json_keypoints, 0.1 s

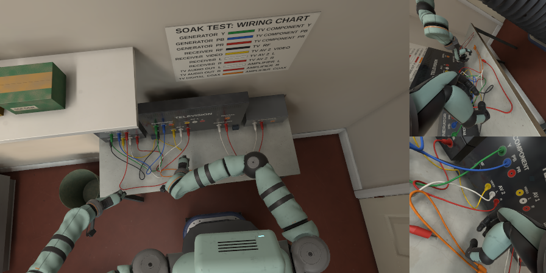R 431 114 56, -1 -23 -97, 100 -5 1, 10, tips 14 23 90, 14 56 92, 5 37 62. L 339 402 122, 38 12 -92, -30 95 0, 8, tips 15 -25 91, 15 -54 92, 5 -37 62. Base. Camera 226 63 1218, 28 -3 -96, -11 -99 0
{"right": {"points": [431.4, 141.1, 173.2, 415.4, 114.9, 56.2, 445.8, 113.4, 56.3], "thumb": [14.3, 23.1, 90.2], "index": [14.4, 55.5, 91.8], "middle": [5.5, 36.7, 62.2]}, "left": {"points": [292.7, 388.0, 232.2, 334.6, 415.7, 122.3, 343.1, 388.7, 122.3], "thumb": [14.9, -24.5, 90.7], "index": [14.7, -54.1, 91.8], "middle": [5.4, -36.7, 62.2]}, "base": [0.0, 0.0, 0.000]}

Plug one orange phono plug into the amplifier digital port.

{"right": {"points": [434.9, 148.3, 162.8, 417.2, 125.2, 45.4, 447.6, 121.5, 45.6], "thumb": [14.2, 22.9, 90.2], "index": [14.1, 55.6, 91.8], "middle": [5.5, 36.7, 62.3]}, "left": {"points": [293.1, 387.9, 232.0, 334.8, 415.5, 122.0, 343.2, 388.6, 122.1], "thumb": [14.9, -24.4, 90.7], "index": [14.7, -53.9, 91.8], "middle": [5.4, -37.0, 62.4]}}
